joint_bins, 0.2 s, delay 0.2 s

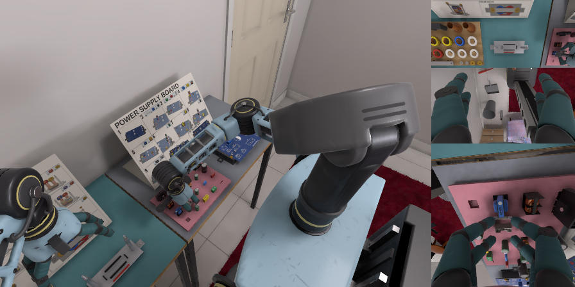R joints 80 15 -100 94 -103 92 -95, 411 -43 37, -1 -24 -97, 100 -6 0, 24, tips 18 -20 131, 19 20 131, -19 20 131, -19 -20 131. L joints 126 69 -98 116 -67 107 -41, 383 283 319, 0 0 -100, 0 -100 0, 112, tips 19 66 131, 19 -66 131, -19 -66 131, -19 66 131. Torso joints 678. Base. Camera 70 247 814, 41 -55 -73, -79 -61 2

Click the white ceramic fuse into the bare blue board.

128 128 128 128 128 128 128 34 128 130 128 128 126 128 128 125 128 128 130 128 128 128 128 128 128 128 128 255 128 128 128 128 128 128 128 128 128 128 128 128 128 128 128 128
